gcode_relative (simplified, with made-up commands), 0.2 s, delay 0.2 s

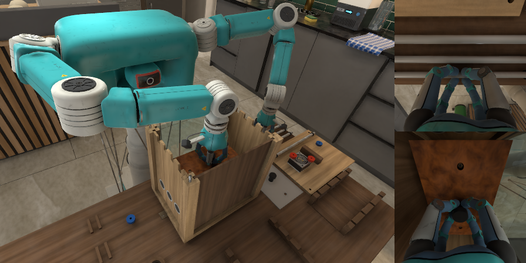R 433 71 153, 0 -1 -100, -73 69 -1, 11, tips 0 -11 122, 11 0 121, 0 14 122, -14 0 122. L 308 459 -6, 0 0 -100, 74 -68 0, 11, tips 0 12 121, 13 0 121, 0 -13 122, -13 0 121. Base. Camera 769 -221 650, -61 43 -66, 52 85 7

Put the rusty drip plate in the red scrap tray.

T1 G91 G1 X0.0 Y-0.9 Z6.9 A0.0 B0.0 C0.0 S0.3
T2 G91 G1 X0.0 Y0.0 Z0.0 A0.0 B0.0 C0.0 S0.0
T2 M100 (thumb) 0.0 5.7 2.7
T2 M100 (index) 9.0 1.5 6.0
T2 M100 (middle) -0.5 -9.5 6.5
T2 M100 (ring) -9.0 1.5 6.0
